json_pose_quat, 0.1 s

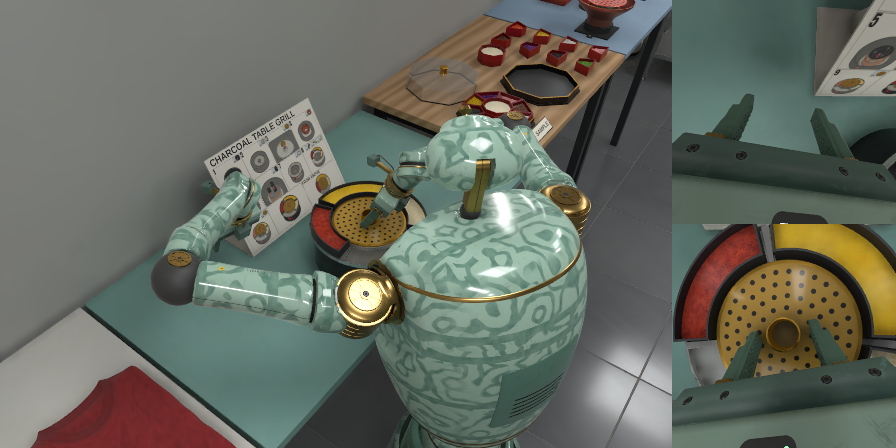R 461 -21 133, 39 29 -87, 59 -81 0, 60. L 548 320 139, 39 6 -92, 17 -99 1, 72. Base. Camera -487 624 1130, 64 -37 -67, -50 -87 0
{"right": {"position": [0.461, -0.021, 0.133], "rotation": [0.077, -0.919, -0.302, -0.240], "gripper": 0.060}, "left": {"position": [0.548, 0.320, 0.139], "rotation": [0.012, -0.976, -0.085, -0.199], "gripper": 0.072}, "base": [0.000, 0.000, 0.000]}

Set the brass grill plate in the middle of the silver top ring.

{"right": {"position": [0.461, -0.021, 0.135]}}
